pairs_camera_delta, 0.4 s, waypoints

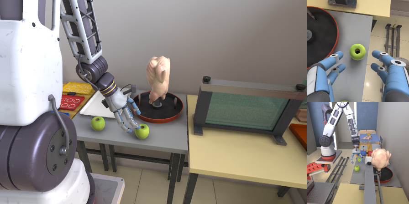R -79 74 677, 47 73 49, 4 54 -84, 69, tips 18 -43 147, 18 42 147, -18 42 146, -18 -42 147. Base. Camera 520, 3 -84 -55

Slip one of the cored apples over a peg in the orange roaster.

position x=+14 y=+21 z=+15 grip=-11 thumb thumb_x=+0 thumb_y=+2 thumb_z=+0 index index_x=+0 index_y=-3 index_z=+0 middle middle_x=+0 middle_y=-3 middle_z=+0 ring ring_x=+0 ring_y=+3 ring_z=+0 | base forward=+0 left=+0 turn_left=+0.0
